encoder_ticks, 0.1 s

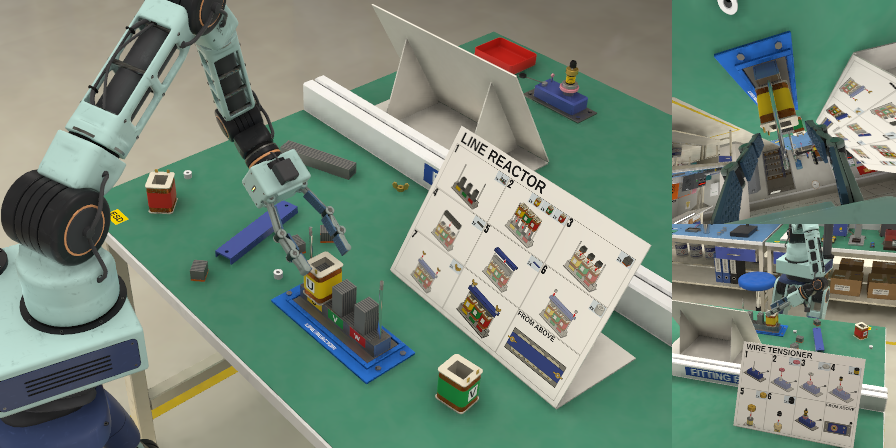R joints -30 51 10 106 -59 73 -20, 455 64 124, 18 -80 -57, 98 22 0, 74. Torso joints 411. Base. Camera -105 -1092 1165, 36 71 -61, 89 -45 0
1709,2625,2158,3251,1373,2875,1822,74,411,0,0,2048

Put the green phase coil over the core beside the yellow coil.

1784,2541,2160,3255,1423,2874,1740,78,411,0,0,2048
